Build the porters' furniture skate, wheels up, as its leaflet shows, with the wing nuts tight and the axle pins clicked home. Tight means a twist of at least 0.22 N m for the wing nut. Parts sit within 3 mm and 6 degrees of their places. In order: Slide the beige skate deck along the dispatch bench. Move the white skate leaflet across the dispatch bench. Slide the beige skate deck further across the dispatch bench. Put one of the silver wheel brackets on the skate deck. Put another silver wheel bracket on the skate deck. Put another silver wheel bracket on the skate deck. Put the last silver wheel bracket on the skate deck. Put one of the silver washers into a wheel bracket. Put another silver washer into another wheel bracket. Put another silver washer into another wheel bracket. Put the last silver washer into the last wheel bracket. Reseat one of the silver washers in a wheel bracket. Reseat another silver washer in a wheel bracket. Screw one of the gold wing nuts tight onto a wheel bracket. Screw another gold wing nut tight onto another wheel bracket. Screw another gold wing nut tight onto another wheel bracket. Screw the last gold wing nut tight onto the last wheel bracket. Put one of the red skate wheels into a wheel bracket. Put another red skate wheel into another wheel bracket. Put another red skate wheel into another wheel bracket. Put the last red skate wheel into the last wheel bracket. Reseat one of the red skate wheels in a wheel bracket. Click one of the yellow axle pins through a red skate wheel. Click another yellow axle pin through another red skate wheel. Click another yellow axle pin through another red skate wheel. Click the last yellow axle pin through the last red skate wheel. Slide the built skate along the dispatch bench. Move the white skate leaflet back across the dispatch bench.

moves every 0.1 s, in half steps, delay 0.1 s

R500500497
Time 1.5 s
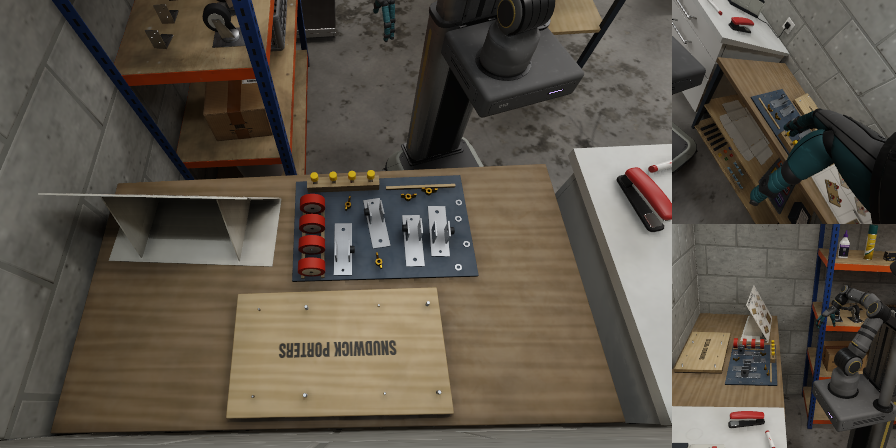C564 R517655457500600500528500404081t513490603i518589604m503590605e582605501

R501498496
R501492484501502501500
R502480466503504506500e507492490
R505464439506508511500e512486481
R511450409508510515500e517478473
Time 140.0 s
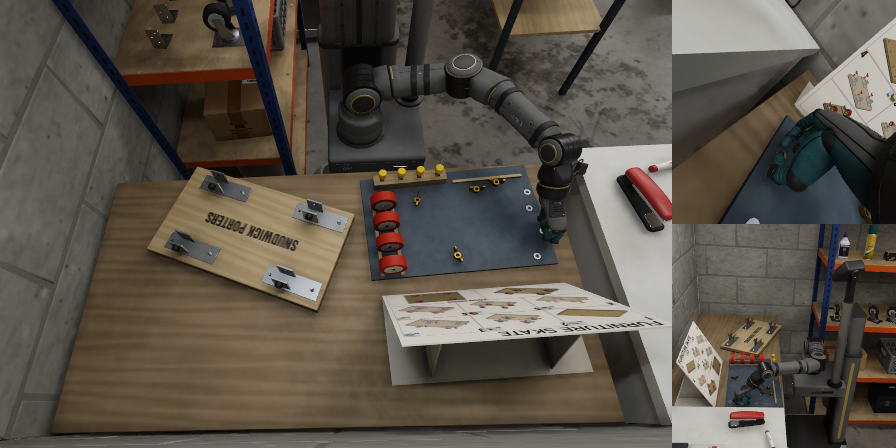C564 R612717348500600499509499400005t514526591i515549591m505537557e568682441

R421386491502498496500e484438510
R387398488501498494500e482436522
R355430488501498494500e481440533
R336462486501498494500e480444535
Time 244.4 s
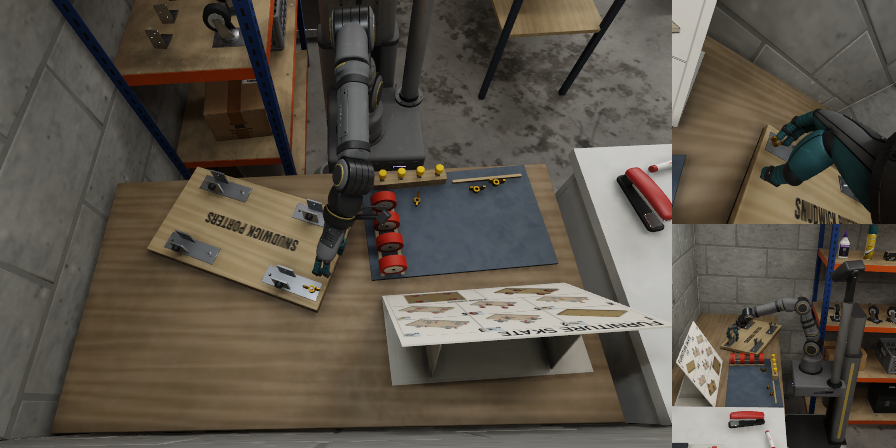C564 R490697327500600500455500411042t513512605i520566606m505567606e501631430

R598500594500394500500
R597500591498394499500
R597498591498392499500
R599498590499392497500
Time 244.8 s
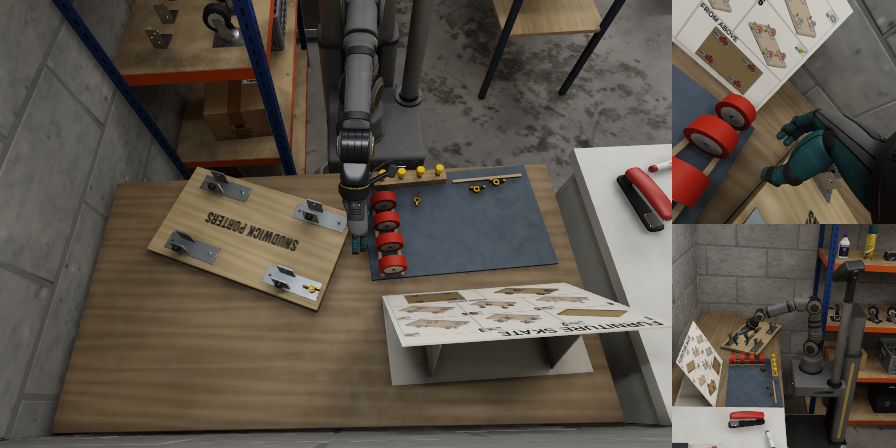C564 R503697339499600501501501400042t513512605i520566606m505567606e505629440

R599498590500390496500
R601498591500390496500
R601498591502390496500
R600504593502392496500
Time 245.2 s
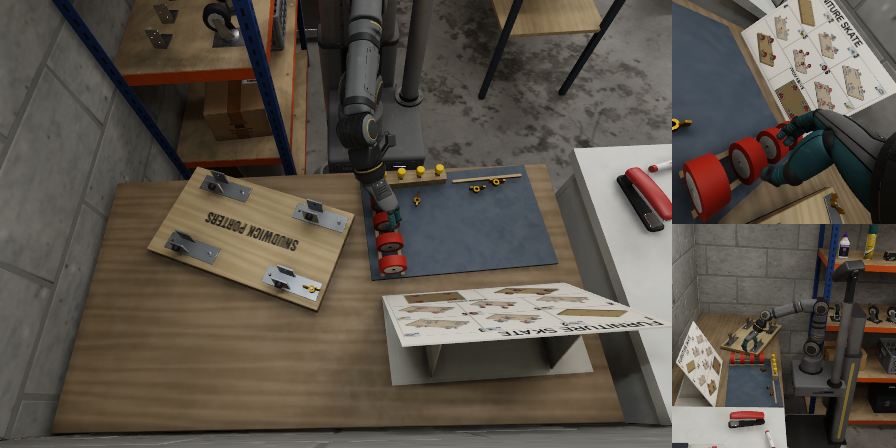C564 R518697353499600500554500416042t513512605i520566606m505567606e507629448

R597524591502394496500
R589548585502402496500
R568574565501424498500
R548582543503448499500
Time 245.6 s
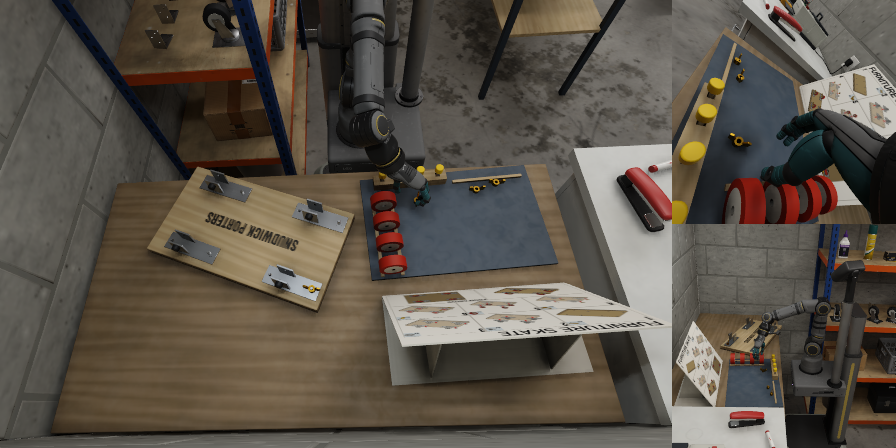C564 R532700367499600500590500456042t513512605i520566606m505567606e507629450

R526566525503472499500
hold
hold
hold
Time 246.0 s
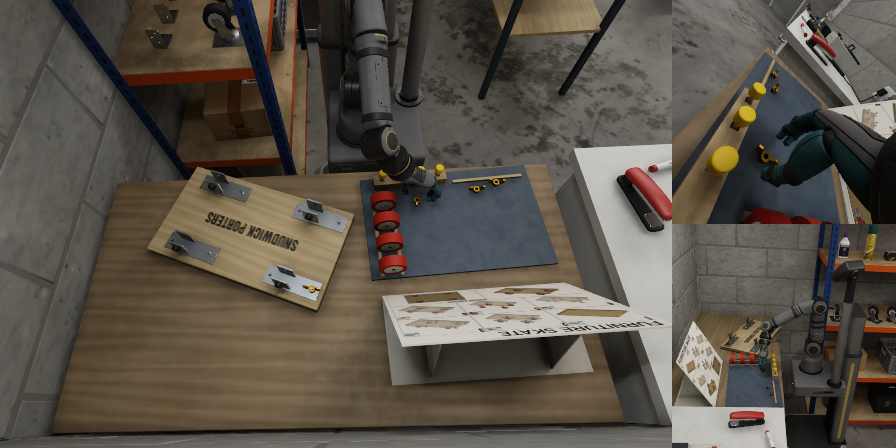C564 R538710372500600500597500477042t513512605i520566606m505567606e506629445

hold
hold
R499512497500498500500t500505500i500495500m500496500
R497526496t500506500i500494500m500495500
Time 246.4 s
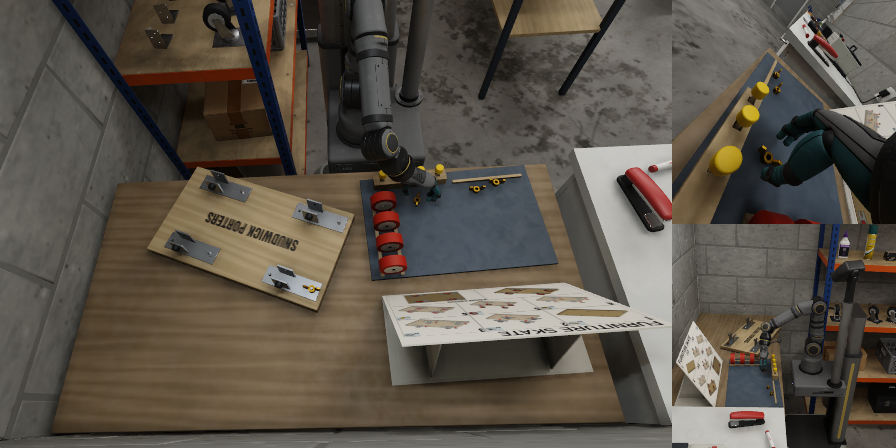C564 R539711372500600500597500477041t513513605i520565606m505566606e506629444

R497534496t500506500i500494500m500495500
R496536498498498499500t500505500i500493500m500494500
R498526499t500505500i500493500m500494500
Rt500505500i499493500m500494500
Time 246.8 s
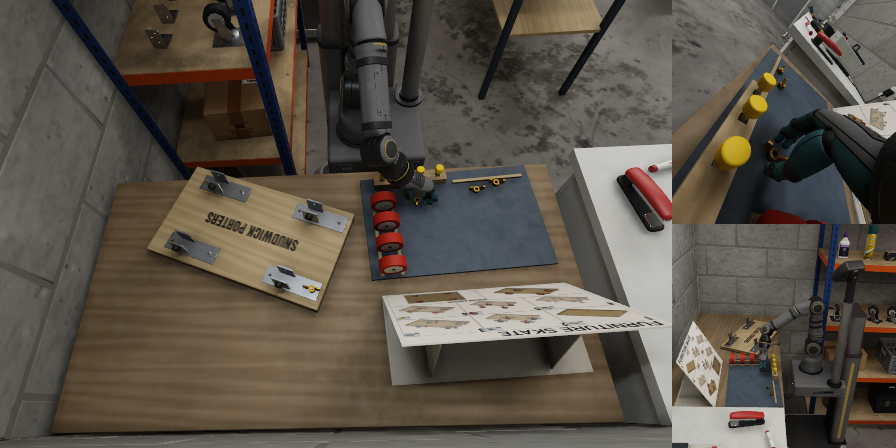C564 R538716372500600500598500479026t513519605i521556606m505558606e505629441

R498506499500500500500t500505500i499493500m500494500
Rt500505500i500493500m500494500
Rt500505500i500493500m500494500
Rt500506499i500493499m500494499
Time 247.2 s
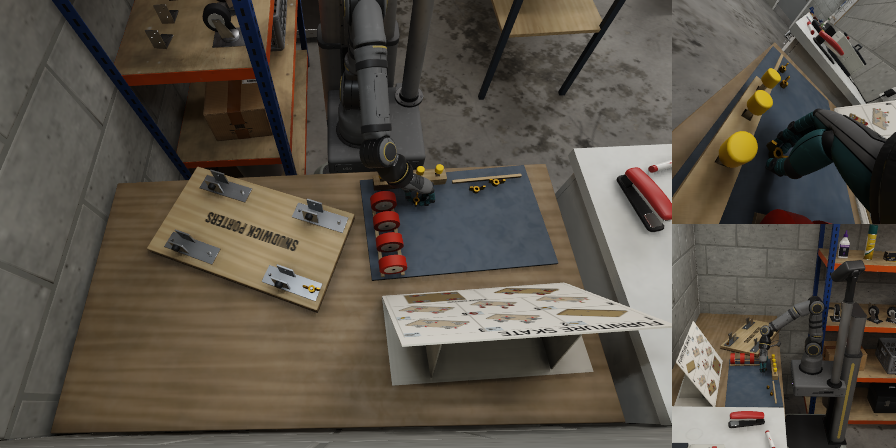C564 R538717372500600500598500479014t513524605i520549606m505552606e505629441

Rt500506499i500496499m500494499
Rt500503499m500499499
Rt500507498i499496499m500498499
Rt501511497i498494498m500496498
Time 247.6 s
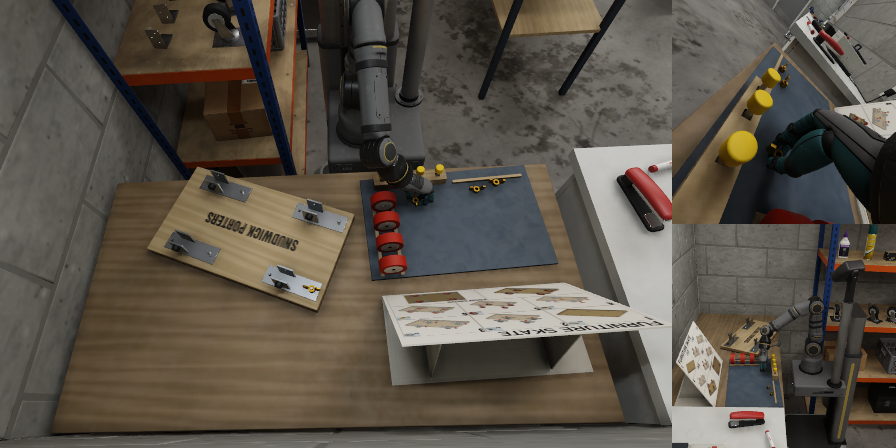C564 R538717372500600500598500479009t513526605i521546606m505549605e505629441

Rt501513496i498493497m500494497
hold
R500496500i499494498
R500480500m499494498
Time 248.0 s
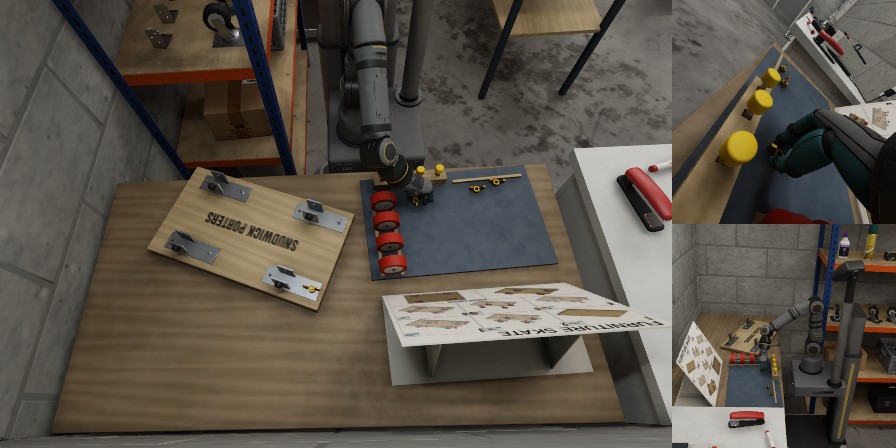C564 R538717372500600500598500479007t513527604i520545605m506549605e505629441

R496460498
R481428493500496500500
R461402484500492500500
R432388476500484500500
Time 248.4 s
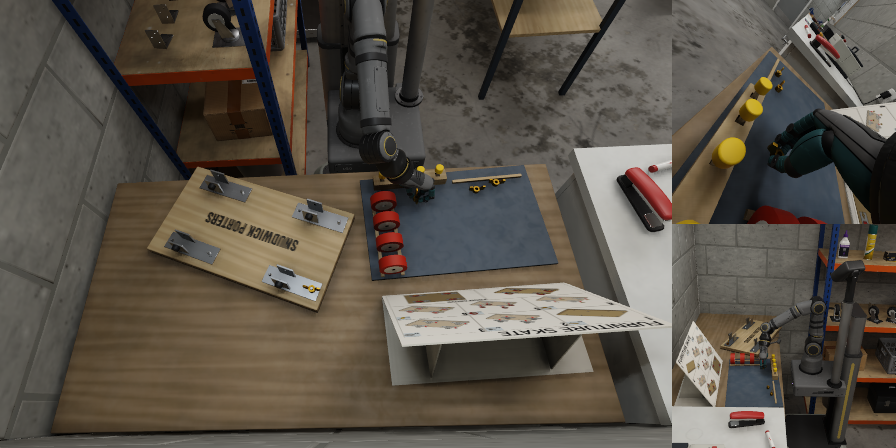C564 R537709371500600500598500480007t513528604i521544605m505549606e505629444

R405394466502478501500
R378420457502474501500
R357452450502470501500
R345478446502466501500
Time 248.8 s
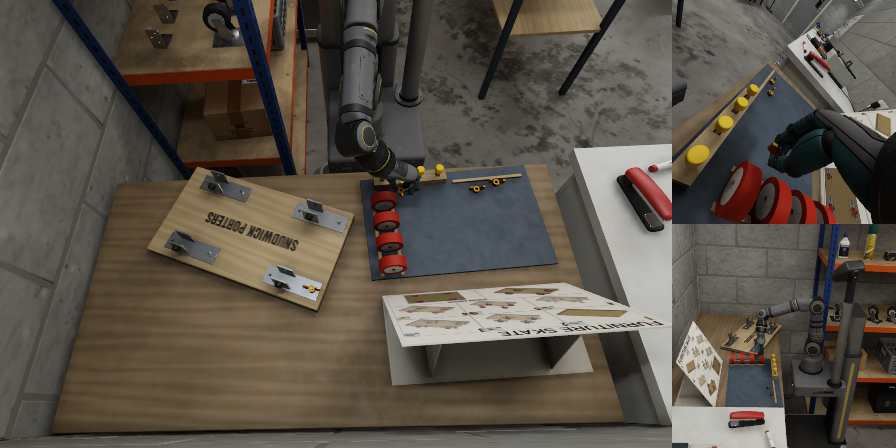C564 R524696367500600500600500490007t513528604i521544605m505549606e505629443

R342494444500464500500
R345516446500466500500
R357538450500468500500e441538397
R389564462502476501500e445538415
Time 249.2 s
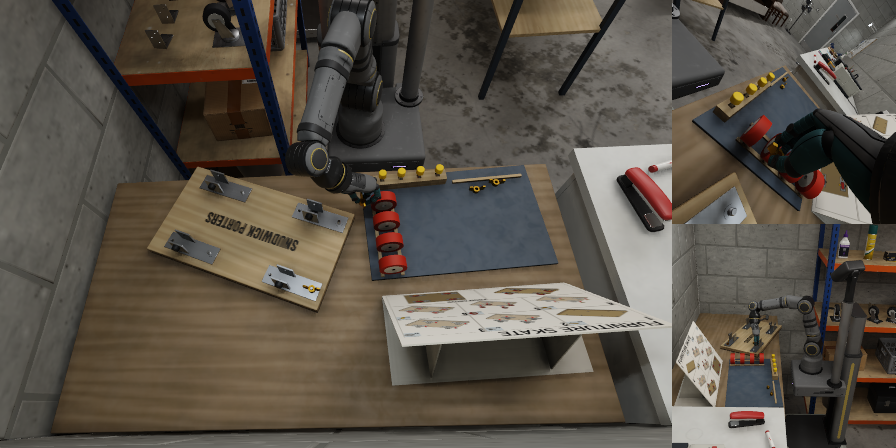C564 R501695359500600500600500508007t513528604i521544605m505549606e499631428

R425580475500484500500
R460566486
R483542493500496500500
Rt502511497m500493496
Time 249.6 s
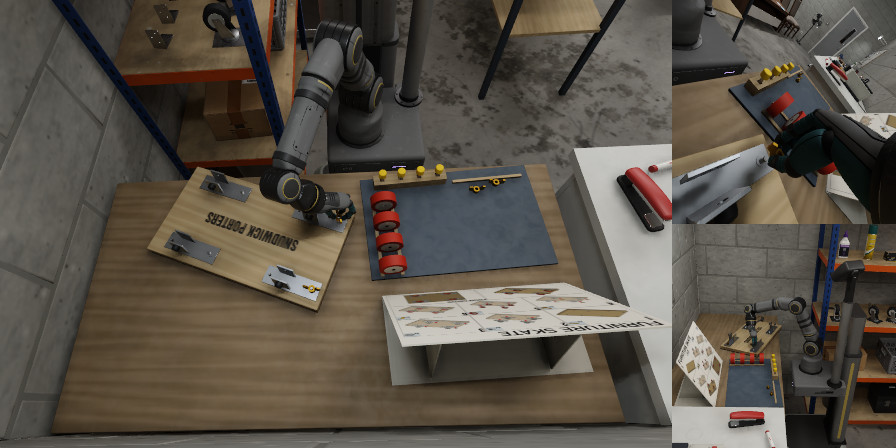C564 R489705355501600500599499517007t513528604i521544605m505549606e492637417

R498506499
hold
hold
R500506500
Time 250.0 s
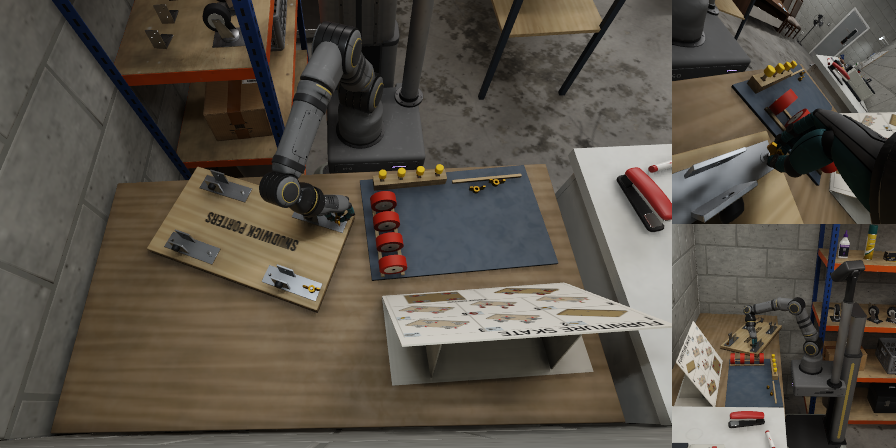C564 R488707355500600500598500517007t514527605i521544605m506549605e491637416

R502512501497500501500
R501514503
R501512503
R497508501
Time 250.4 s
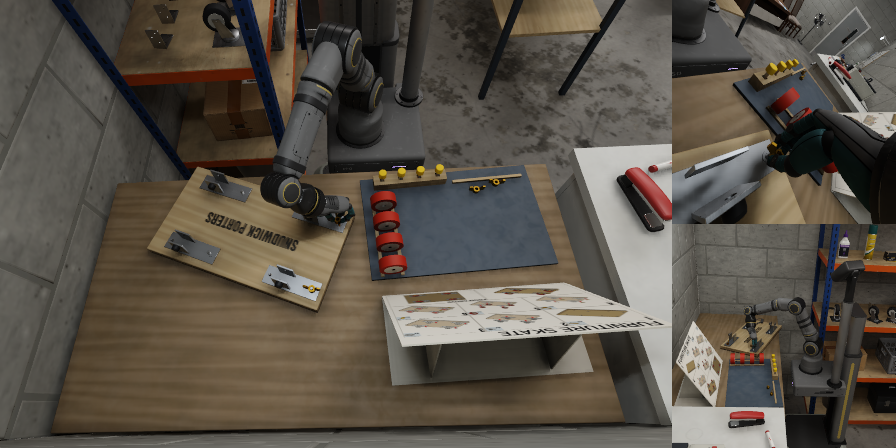C564 R489708355500600499598500517007t514527605i521544605m506549605e491637416

R496504500
R496502498
R497502496
R503502495
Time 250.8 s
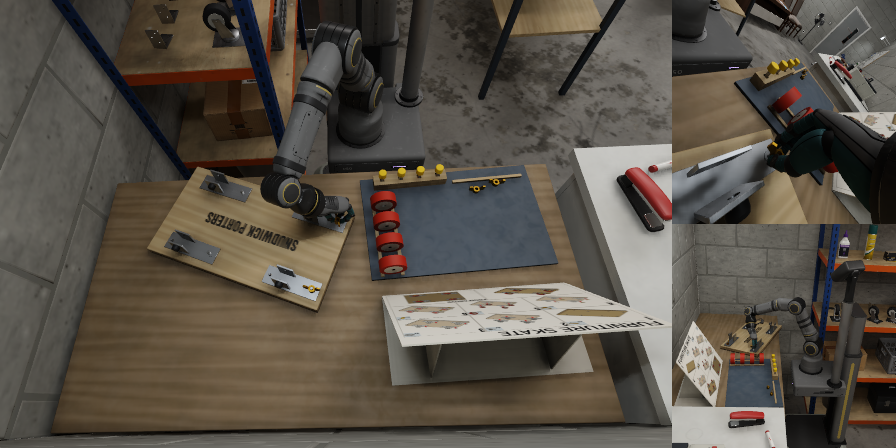C564 R488709355500600499598500517006t514527604i521544605m506549605e491637416

R505502496
R505502498
R505502503
R502502505
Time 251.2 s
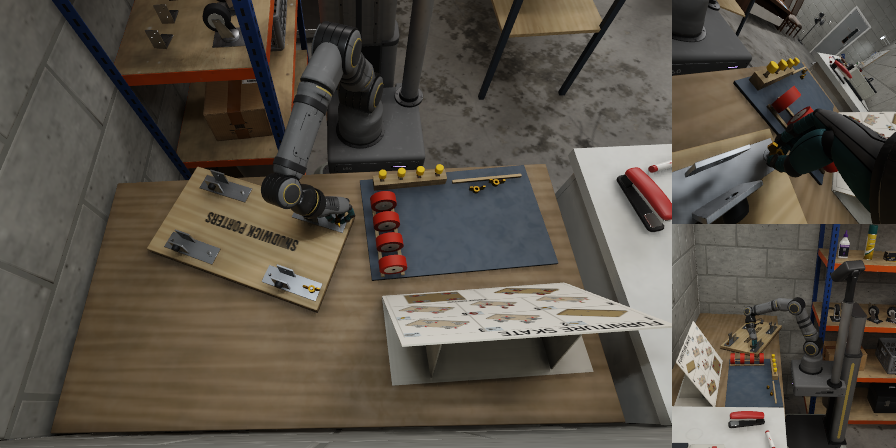C564 R489709355500600499598500517006t514527605i521544605m506548604e491637416

hold
R499504502t500512496m499495498
R498506499501500498500
R499510497
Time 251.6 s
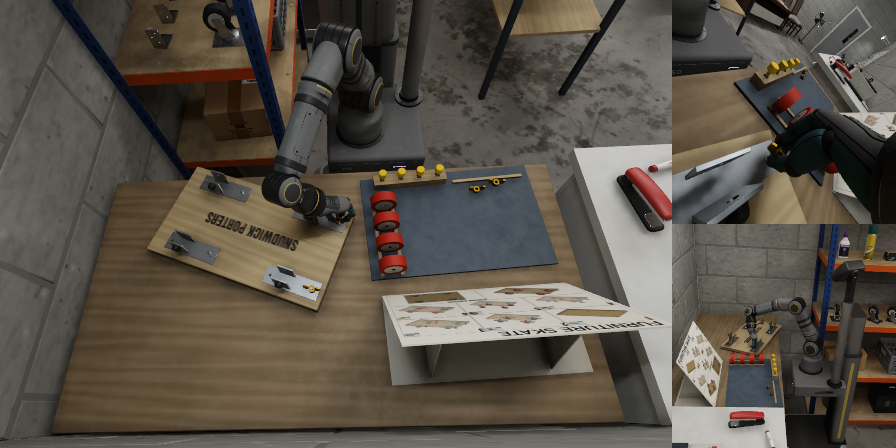C564 R489709355500600499598500517006t514527605i520544605m505548604e491637416

R499512497
R498512499
hold
R500508500
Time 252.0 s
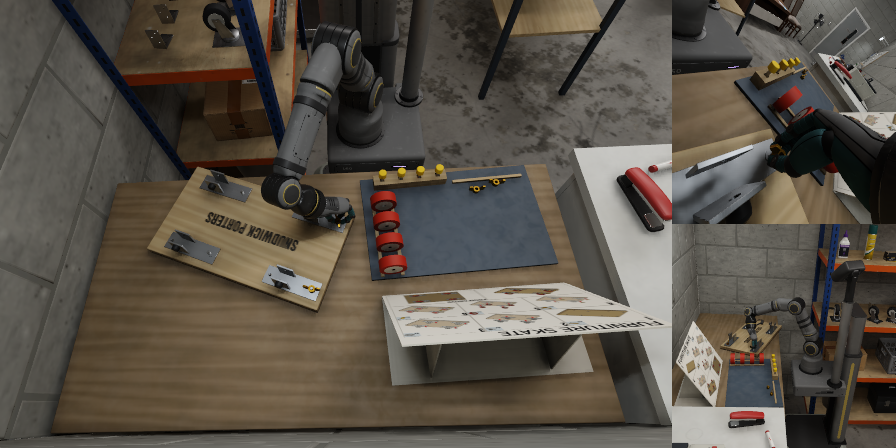C564 R489710355501600499598499517006t514527604i520543605m505548604e491637416

hold
hold
R501498498
R501490498
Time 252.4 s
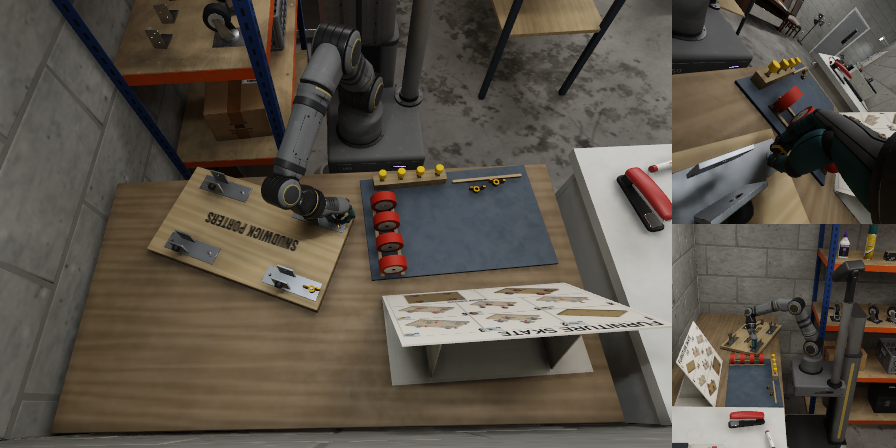C564 R489710355501600499598499517006t514528604i520543605m505548604e491637416

R501482498
R500478500
R500480500t499511497i499497499
hold
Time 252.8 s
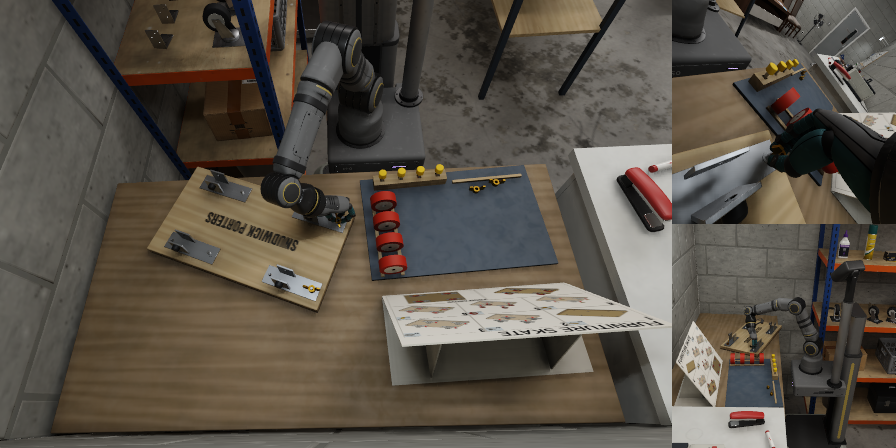C564 R489708355501600499598500517006t514528604i520543605m505549605e491637416

hold
hold
hold
R497506501505500494500
R494512503508500489500
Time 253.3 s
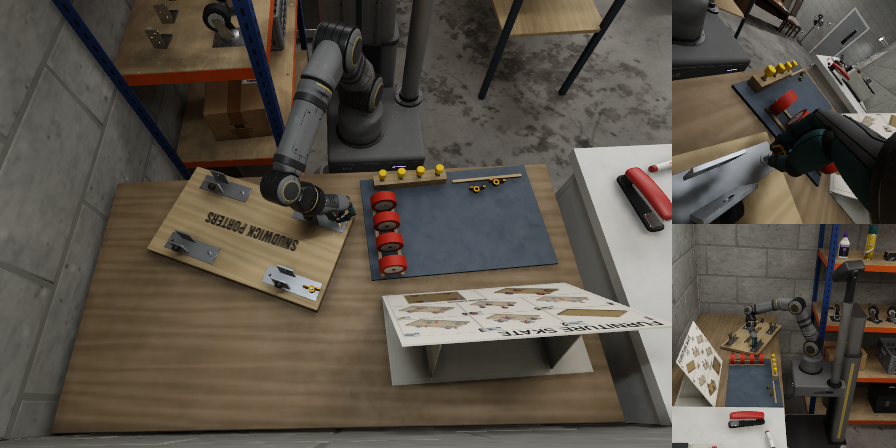C564 R489707355501600500598499517006t513528604i520544605m505550605e491637416

R494516503508500489500
R495514502
R495510502
hold
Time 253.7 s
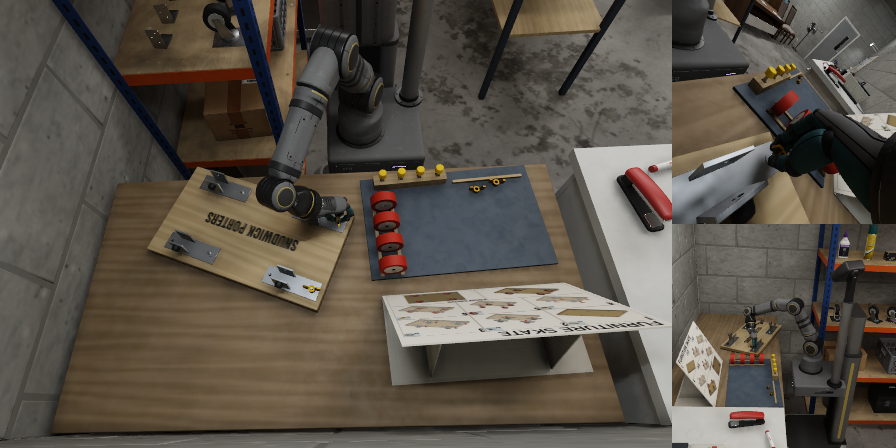C564 R488709356506600503598494517006t513528604i520544605m505550605e489639414

R496502500
R498502495
R503502495
R507502495
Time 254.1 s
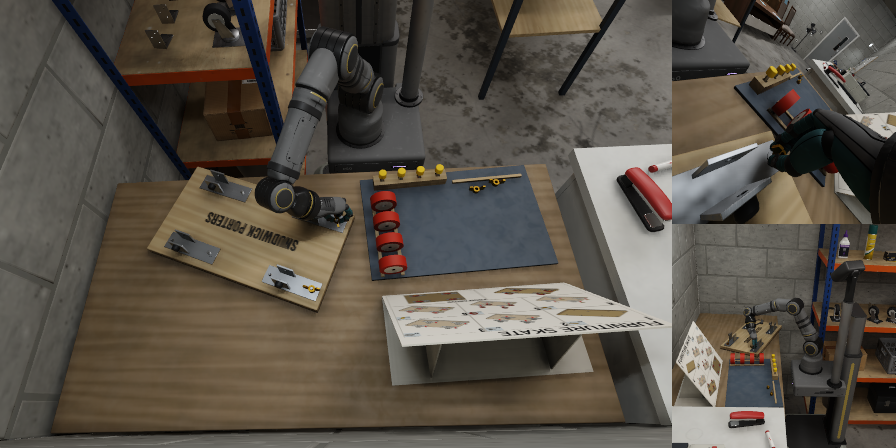C564 R488709355506600503598493517006t513528604i520544605m505550605e489639414

R509500500
R507500504
R501500507
R496500507
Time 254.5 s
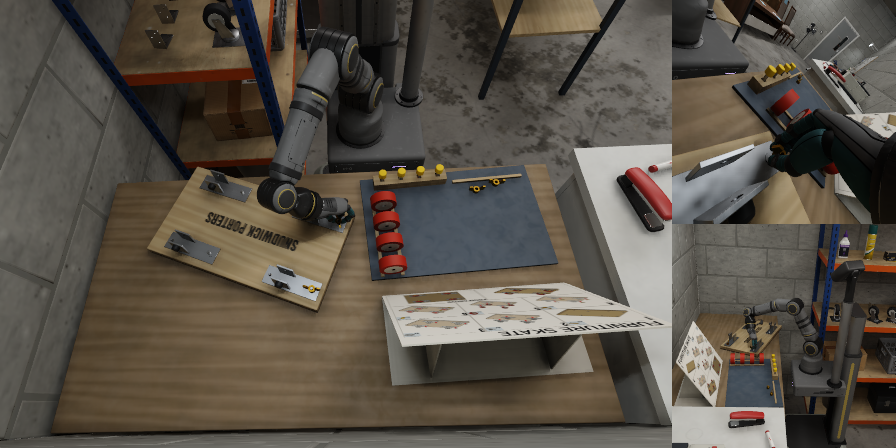C564 R489709355506600503598493517006t513528604i520544605m505550605e489639414

R495502504
R496504500
R496506498
R497510496
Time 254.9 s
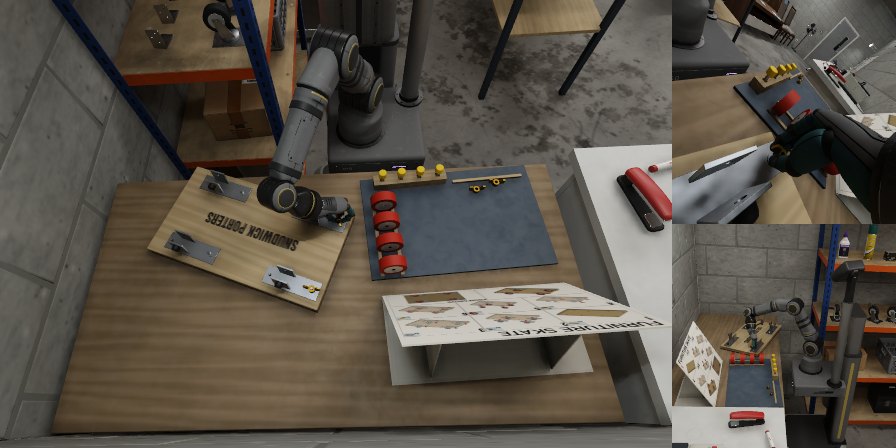C564 R488710356506600503598493517006t512529604i520543605m505550605e489639414

hold
R498506499
hold
hold
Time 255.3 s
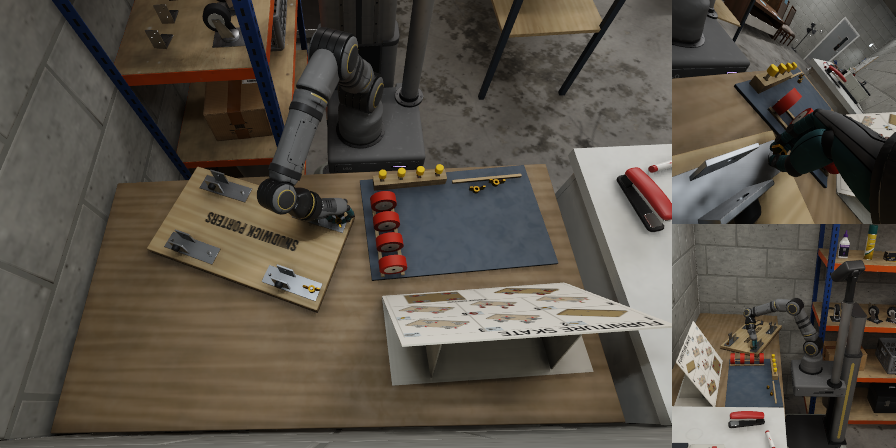C564 R488711356506600503598493517006t512529604i520544605m505550605e489639414

R498500499t500505498i499498499m500496498
R498498499499500502500t500499500i500499500m500499500
R504492497496500507500i500501500m500501500
R508488497494502512500t500498500i500502500m500501500
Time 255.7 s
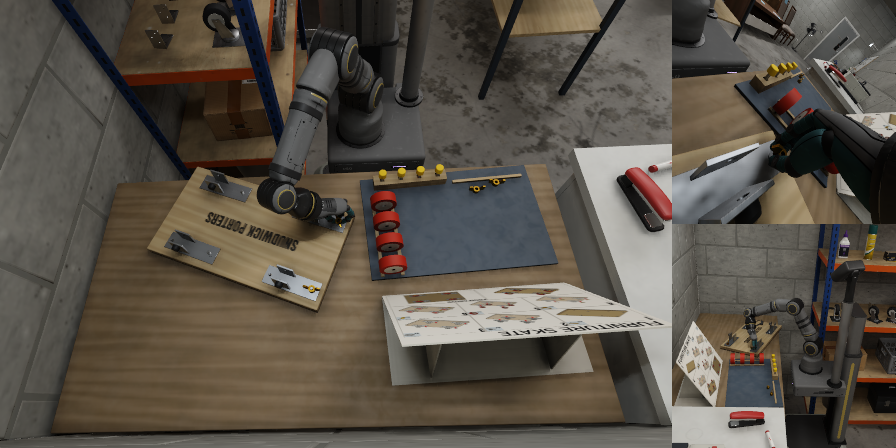C564 R488710356505600503598494517008t512528604i521545606m505552606e489639414

R512484502494508512500t500498500i500502500m500502500
R513484509495516509500t500497500i500503500m500503500
R516488517498524504500t500492500i500512500m500508500
R518494521499530502500t501488500i500515500m500511500
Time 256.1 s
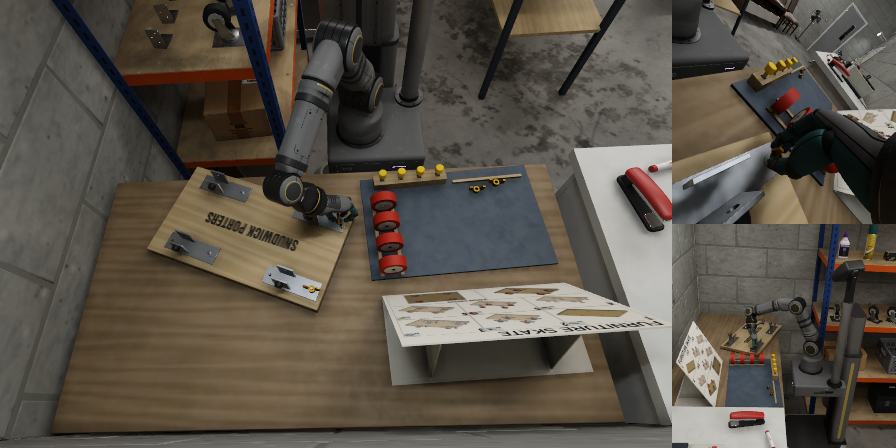C564 R490709356500600500599500513014t512525604i521547606m505555606e491637417

R523496517500534500500t501491500i500514500m500508500
R528498512500536500500t500496500m500503500
R532498503500536500500
R534500495500534500500i499501500
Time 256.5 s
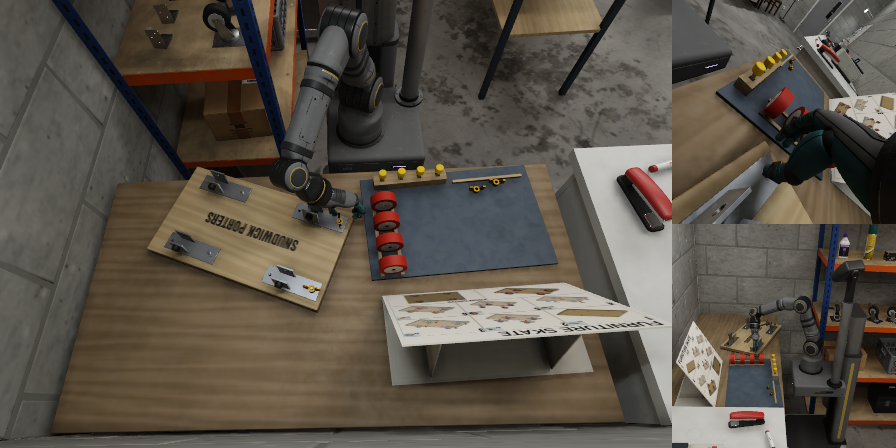C564 R494708359499600500600500493036t513515604i521563606m505563606e495633425

R534500486500528500500
R530500477501522498500t500501500
R524500472
R515500467501508498500
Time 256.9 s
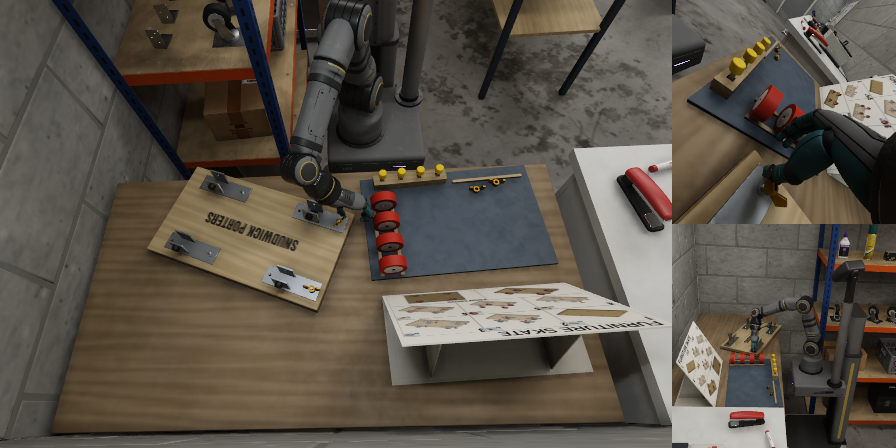C564 R498708357500600500598500481036t513514605i520563606m505563606e497632427

R506500463500506500500
R494500463
R485500468500506500500
R476500472
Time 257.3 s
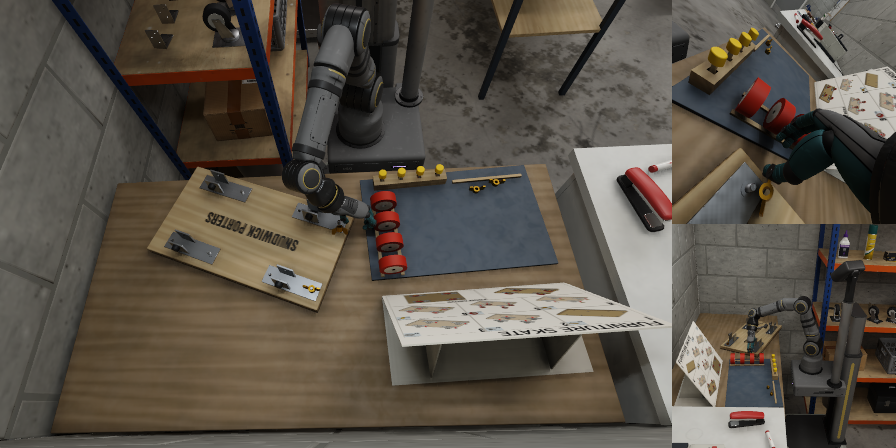C564 R499708351500600501597500478035t513515605i520563606m505563606e496634423

R470500480500506500500
R465500489
R464500499500504500500
R467500507498504499500
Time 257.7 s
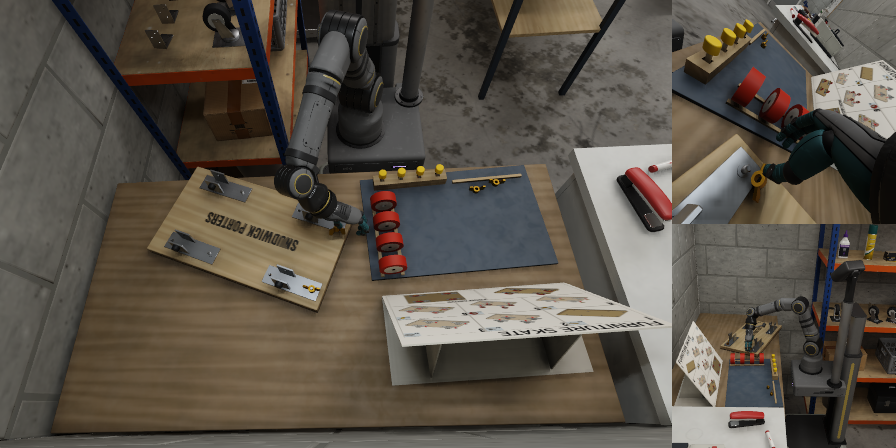C564 R495708349500600501597500475035t513516605i520563606m505563606e494634421

R470500518498504499500
R475500526500504500500
R486500531500504500500
R496500534500504500500
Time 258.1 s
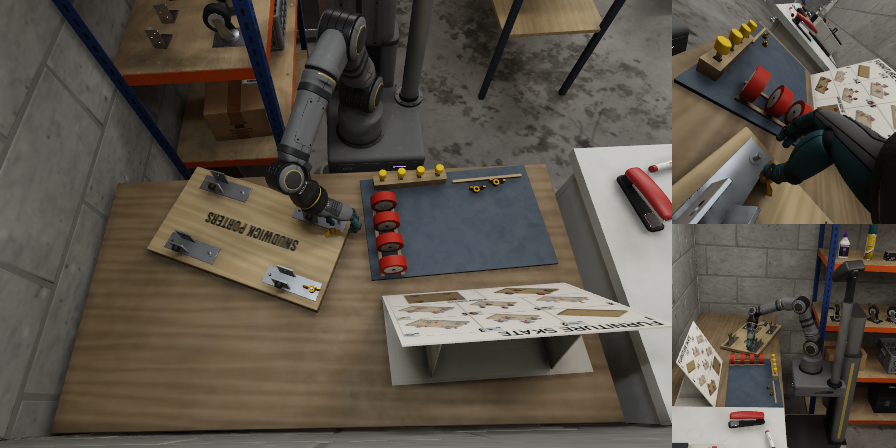C564 R491708351500600500596500473035t513516605i520563606m505563606e493634422

R506500532500504500500
R514500530500506500500
R524500524
R530500516502504501500
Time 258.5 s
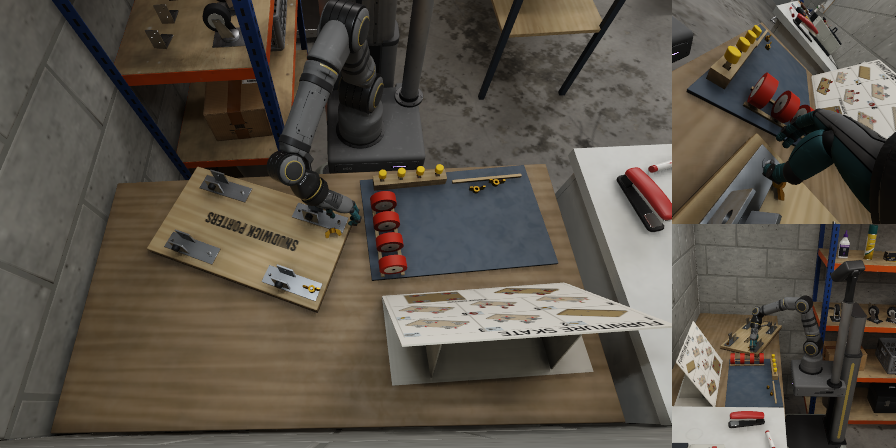C564 R491708356500600500596500471035t513516605i520563606m505563606e495632426

R533500506502504501500
R534500495500504500500
R532500485500504500500
R528500476500504500500
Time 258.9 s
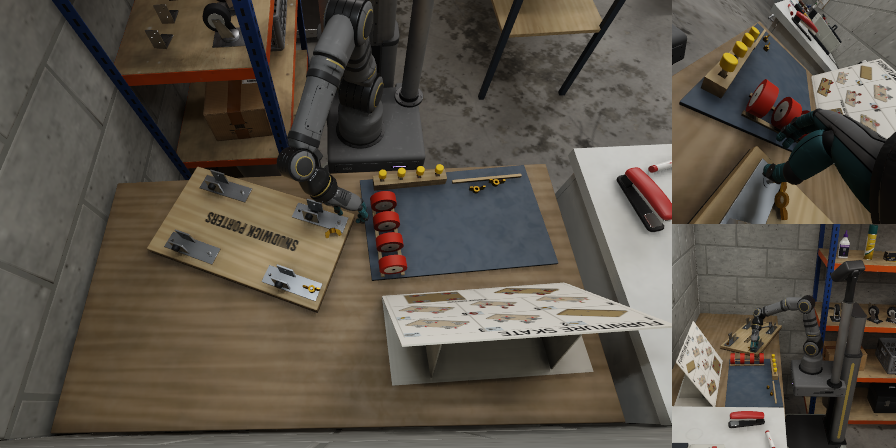C564 R496708357500600500595500469035t513516605i520563606m505563606e497631429

R520500470500504500500
R511500465500504500500
R501500464500504500500
R490500463500506500500
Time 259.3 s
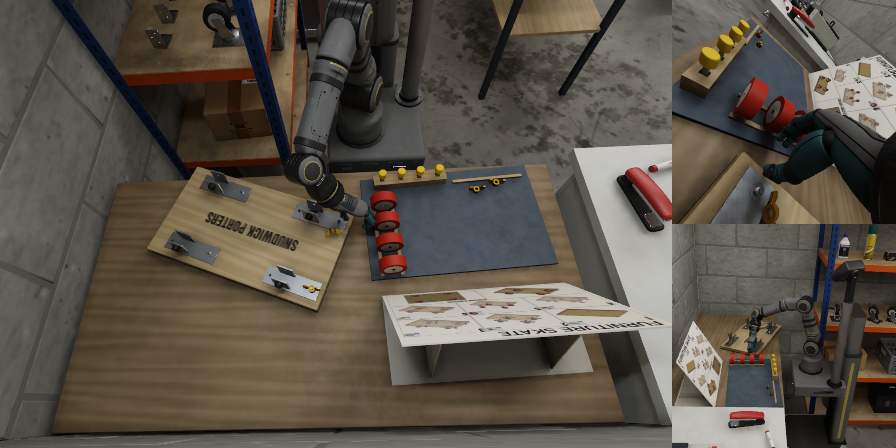C564 R499708352500600500594500467035t513516605i520563606m505563606e497632426

R480502469
R471500474500506500500
R465500484
R463500494498504499500
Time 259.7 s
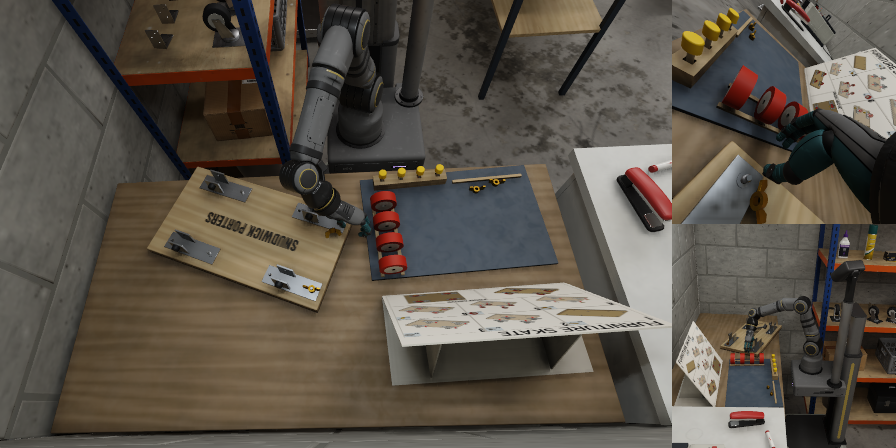C564 R496708348500600501593501464035t513516605i520563606m505563606e495634423

R466500505498504499500
R468500513
R477500522500504500500
R483500527500504500500
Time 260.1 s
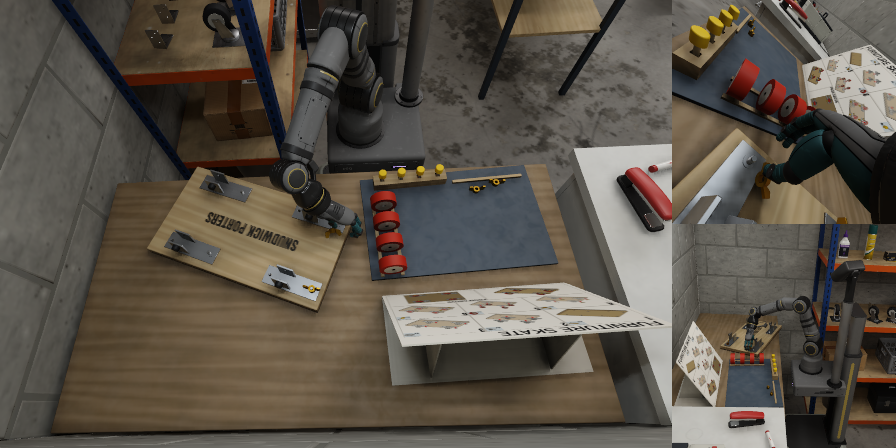C564 R491709349500600500593500463035t513516605i520563606m505563606e494634423

R492500523
hold
hold
hold
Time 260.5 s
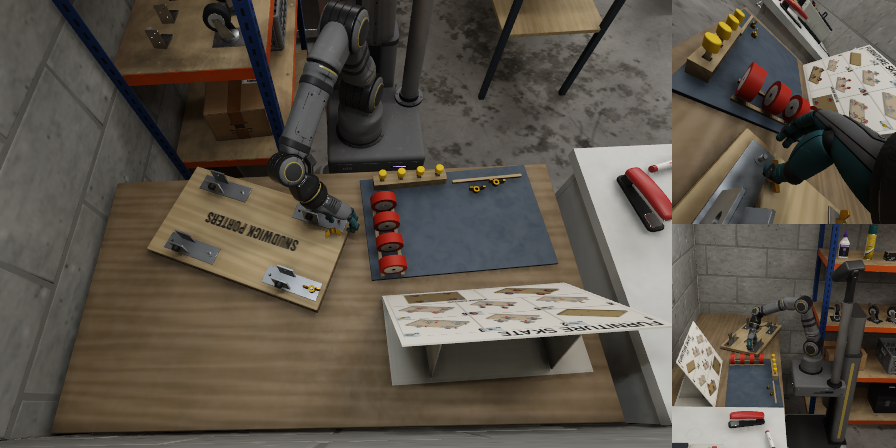C564 R490709352500600500592500461035t513516605i520563606m505563606e495633425

hold
R500500509500502500500
R501500519500504500500
R509500525
R518498525500504500500
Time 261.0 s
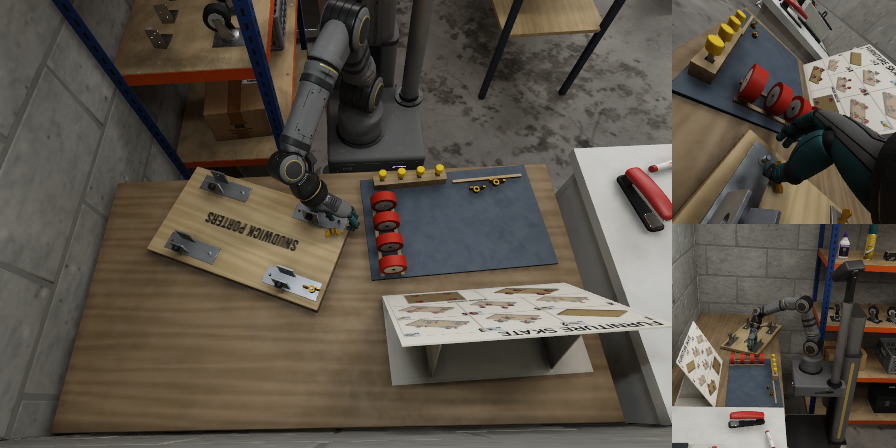C564 R490709354500600500592500460035t513516605i520563606m505563606e496632427

R526500520502504501500
R532500512502504501500
R533500501502504501500
R534500491500504500500
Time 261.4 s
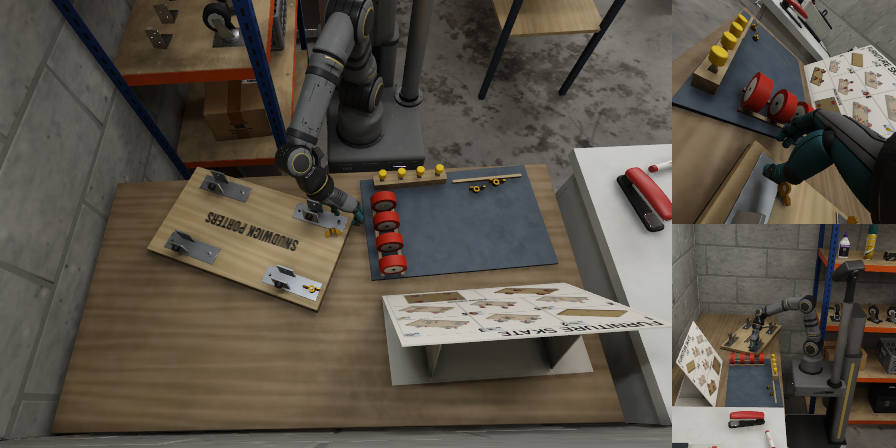C564 R495709357500600500591500458035t513516605i520563606m505563606e498631431

R529500479500504500500
R524500472500504500500
R515500467500504500500
R505500464500506500500
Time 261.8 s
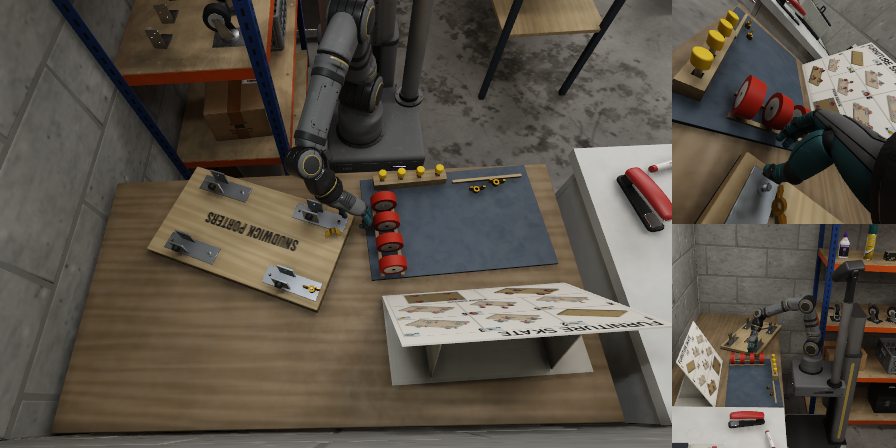C564 R498709354499600500590501456035t513516605i520563606m505563606e498631430

R494500463
R484500467
R476500472498504499500
R468500479498504499500
